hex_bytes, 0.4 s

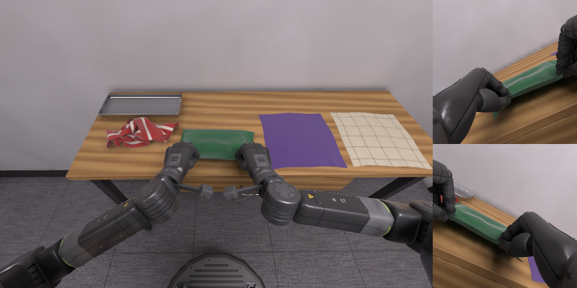R 72 504 336, -24 84 49, 0 -51 86, 0, tips 14 45 124, 21 51 126, 3 47 126, -13 47 122, -28 48 109. L -66 505 339, 24 84 49, 1 50 -86, 0, tips 14 -44 125, 21 -51 126, 3 -50 125, -13 -47 122, -28 -49 110. Base. Head 0 50. Camera 1378, 0 79 61, 100 0 0

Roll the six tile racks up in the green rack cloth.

7CD7EC8A588B7F47FEFFF8008008008008008008008008008008008008008008007DC8248A37747F6812FFF800800800800800800800800800800800800800800800800800800800800
